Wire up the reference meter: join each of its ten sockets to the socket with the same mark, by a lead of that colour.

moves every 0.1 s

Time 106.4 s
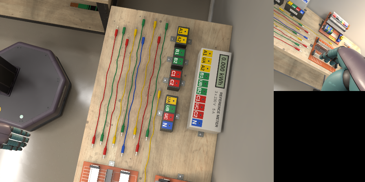C579 R392784272500600500596500472096t515488623i521606624m504606625r487607622l472604602e330677336

hold
B503499500
B512498500
R500500500 B524496500
B537493500
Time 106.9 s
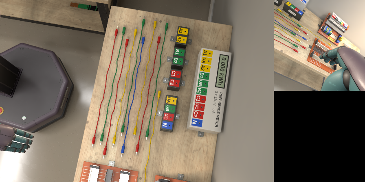C579 R397783270500600500596500472096t515488623i521606624m504606625r487607622l472604602e334677334

B547491500
B556490500
B561489500
B565488500
B566488500
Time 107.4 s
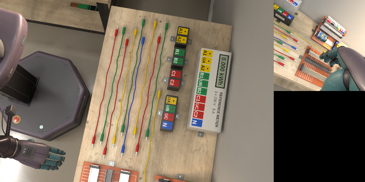C579 R425784255500600500596500472096t515488623i521606624m504606625r487607622l472604602e360677320

B566488500
B562489500
B556490500
B548491500
B539493500
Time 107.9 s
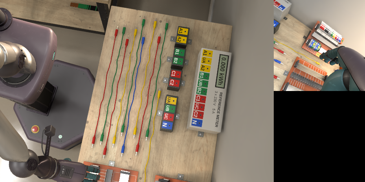C579 R452784241500600500596500472096t515488623i521606624m504606625r487607622l472604602e389677306

B528495500
B516497500
hold
hold
hold
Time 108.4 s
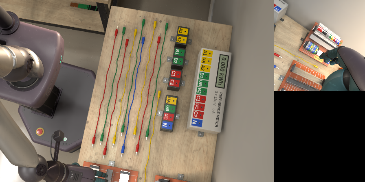C579 R457784239500600500596500472096t515488623i521606624m504606625r487607622l472604602e396677303

hold
hold
hold
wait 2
Rm500499500
Ri498500500m500488501r500494501l500499500
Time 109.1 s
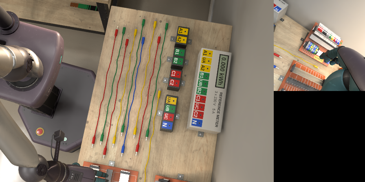C579 R457784239500600500596500472096t515488623i521606624m504606625r487607622l472604602e396677303

Ri496500500m500457488r500467498l502482507
Ri495500500m502442464r502438474l505451500
Rm502456454r502444453l507437475
Ri498500500m502480465r503468451l505456455
Rl503483458
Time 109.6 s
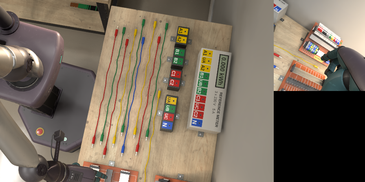C579 R457784239500600500596500472072t515488623i516604624m506546582r490540579l478539582e396677303

Rm500498493r500499490l500499479
Rm500499495l501500496
R500499501500498500500t500510501i499490501r500501496l501501498
R501497503500493500500t500512501i500489501
R503499506501484500500t500513501i500487500
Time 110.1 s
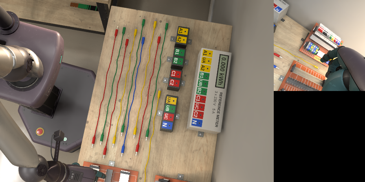C579 R457784239500600500597500474059t515496624i515597625m506543574r490540567l479539560e396677302

R505505510502473500500t500510496i500487490l500500499
R506512513503463500500t500511490i500486484
R507519515503456500500t501513483i501489484
R508523516504453500500i501490491
R508527517504452501500t501511491i502489497
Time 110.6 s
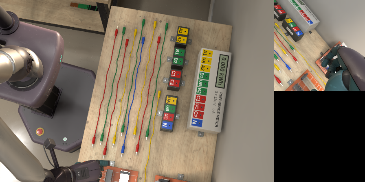C579 R460788244499600503597500523031t517514610i516577608m506543574r490540566l479539560e394682288

R508528517503452501500t500511497i501488500
R508530517503451501500t501510499i501495500
R508530518503451502500t501509499i501495500
R508531518502451503500t500502499i501495498m500500499r500500499l500500499
R508532518501452503500t499496500i500498500m500500501r500501500l501500500
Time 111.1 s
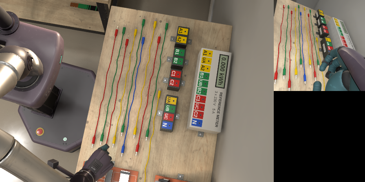C579 R464801251494600505560500580011t517528606i518565607m506543574r490540566l479539559e401695268

R508532518501452503500t500500501m500500501
R508533518501452503500t501503500r500500501l500500501
R508534518501452503500t501504500
R508535518500452503500t500506497i501493497m500500499r500500499l500500499
R507535518499452503500t501514493i503484492m500500497r500500497l501500497
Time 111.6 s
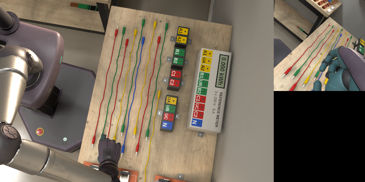C579 R467813257488599501502500600011t518528606i518565608m506543575r490540566l478539560e417708258

R507536518499451503500t500500501i500501500m500501500r501500500l501500500
R506537518498451503500t500496502r500500501l500500501
R507538518498451503500m500500502
R507540518497452503500
R506541518497452502500
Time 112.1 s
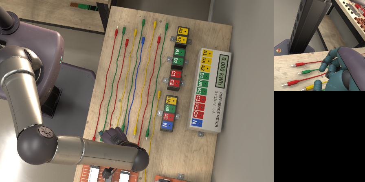C579 R470830264487599489432500573009t518530606i518564607m506543574r490540566l478539560e437718259

R506543517497454502500
R505542515498459501500
R503538512498469501500
R502529508499480500500
R500517504499490500500
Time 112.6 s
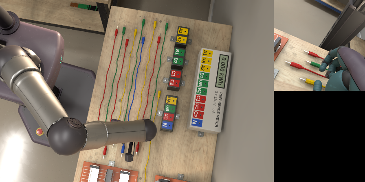C579 R473847269494598481404500529010t518529606i518565607m506543574r490540566l478539560e452727264

hold
hold
hold
R500500500
hold
R499502500
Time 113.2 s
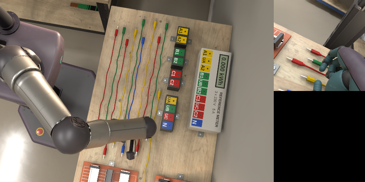C579 R473849270494598480403500525010t518529606i518565607m506543574r490540566l478539560e453729265

R498506500
R498514501
R498523501500501500500
R498527501
R497526500
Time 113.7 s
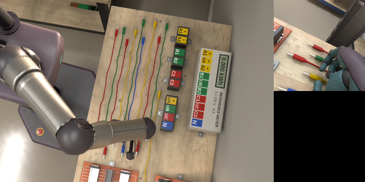C579 R473856270494598480403499526010t518529606i518565607m506543574r490540566l478539560e455733264

R498519500500501499500
R499511500
hold
hold
Rt500500501
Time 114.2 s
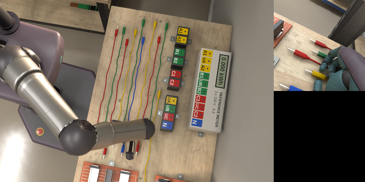C579 R472860270495598480404500527010t518529606i518565607m506543574r490540566l478539560e457737264

Ri499499501
hold
R499500500
R499498501t500504500i500495500
Rt500505500
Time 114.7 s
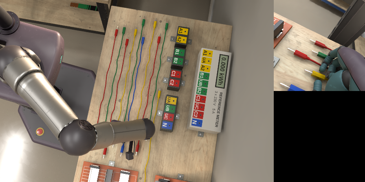C579 R472860270495598480404500527007t518531606i518563608m506543574r490540566l478539560e457737264

Ri501495500
R499499500i501495500
Ri501495500
Rt500502500i501495500
Rt500502498i500496497
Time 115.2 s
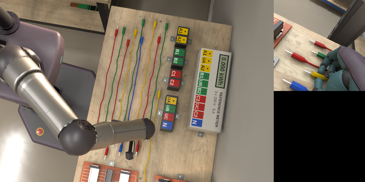C579 R472859270495598480404500527001t517534607i519557609m506543574r490540566l478539560e456736264

Rt502514492i503486491m500500498r500500498l501500498
Rt503524484i505478483m500500497r500500497
Rt504526482i506476481m500500497l501500497
R499499500i506476481m500500497r500500497
R499491500m500500497r500500497l501500498
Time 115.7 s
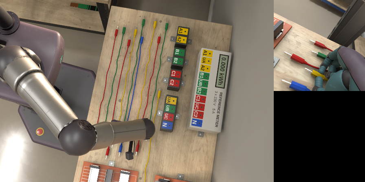C579 R472859270495598480404500527000t518537605i519556607m506543570r490540563l479539556e456736264

R499481500t503525482i506475480m500500497l500500498
R499473500m500500497r500500497l500500498e490482499
R499471501
R499478501m500500497r500501497l500501498
hold
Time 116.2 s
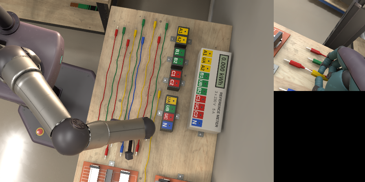C579 R472850270495598480404500527000t518537606i519556608m506543566r490540559l479540553e453730264

Rm500500497r500501498l500501498
hold
hold
Rm500501499r500501499l500501499
hold
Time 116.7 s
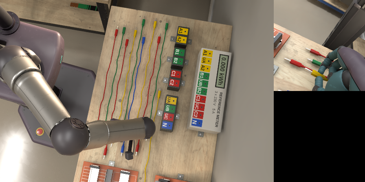C579 R472850270495598480404500527000t518537606i519556608m506544563r490541557l478541552e453729264

R498499500
Rm500501499r499501499
hold
hold
hold
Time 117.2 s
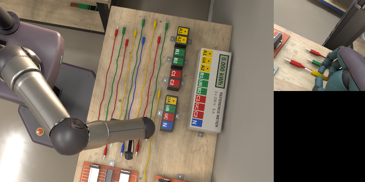C579 R472849270495598480404500527000t518537606i519556608m506545562r490542556l478542551e452729264

hold
R501488503497497498500
R505475506494494495500
R515460516488489486500
R526452527484485477500
R538451538484484467500
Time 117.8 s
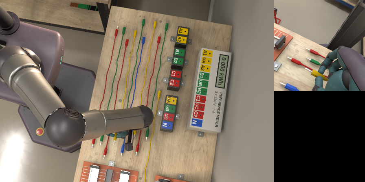C579 R475841272505596472402510519000t518537606i519556608m506545562r490542556l478542551e451716271

R546455546487486460500
R551462550495490456500e481452541
R555467552503493454500e481462533
R557471554513497456500e481472523
R559474554521500458500e485480516
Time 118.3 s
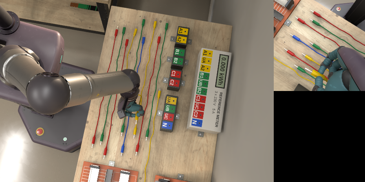C579 R501823292564569466427568501000t518537606i519556608m506545562r490542556l478542551e445697288

R559477555529502463500e491490506
R560480555535503467500e498499499
R559482554541503473500e504511486
R558485552544502479500e510525470
R553488547543501484500e511546445
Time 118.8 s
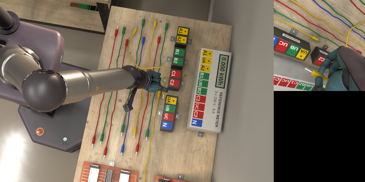C579 R526814316589544489464583542000t518537606i519556608m506545562r490542556l478542551e444697287

R549490541541501487500
R543492534537501490500
R536493526532500492500
R531493520527499494500
R527495517524499496500
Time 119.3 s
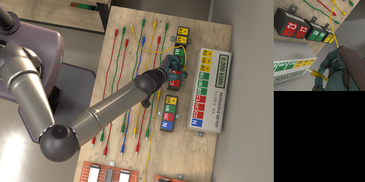C579 R543811330594533507474560575000t518537606i519556608m506545562r490542556l478542551e446732257

R526496518524498497500
R529498523525495499500e501617491
R533499527527492500500e507616510
R537500532528489501500e515604528
R542504536528485502500e527592548
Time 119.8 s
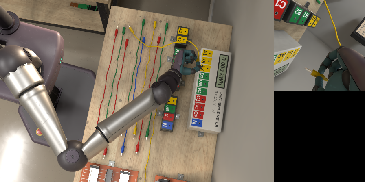C579 R557809341594524525468527591000t518537606i519556608m506545562r490542556l478542551e447778253

R546510540526482503500e540570563
R540516536521483503500e541544562
R529520528514487503500
R515516515508493502500
R506509506503497501500
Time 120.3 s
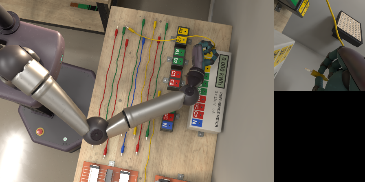C579 R572815355585518550449501586000t518537606i519556608m506545562r490542556l478542551e461797274

hold
hold
hold
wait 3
R498498499
hold
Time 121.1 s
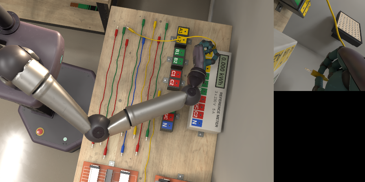C579 R573816355584518550449500586000t518537606i519556608m506545562r490542556l478542551e462797276

hold
hold
R499500500
hold
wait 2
R498501500
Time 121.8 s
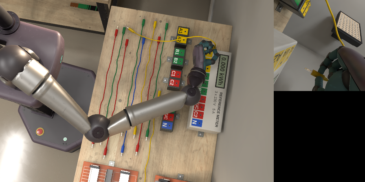C579 R573816355584518550449500586000t518537606i519556608m506545562r490542556l478542551e462797276

R498502500
hold
hold
R499500499
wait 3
R499491500
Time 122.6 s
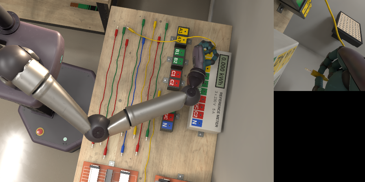C579 R573817355584518550449500586000t518537606i519556608m506545562r490542556l478542551e461797276

R500485500
R503485499
R506491498
R506499499
R503504499
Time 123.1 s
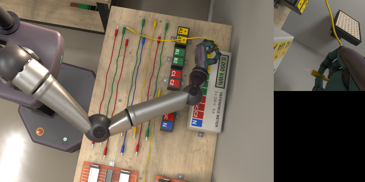C579 R574813355584518550449500586000t518537606i519556608m506545562r490542556l478542551e463795276

R498505500
R494503500
R492500501
R492499501
hold
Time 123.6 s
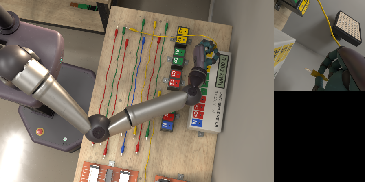C579 R573814355585518550449500586000t518537606i519556608m506545562r490542556l478542551e462796275

R496499500
hold
hold
hold
R499506499
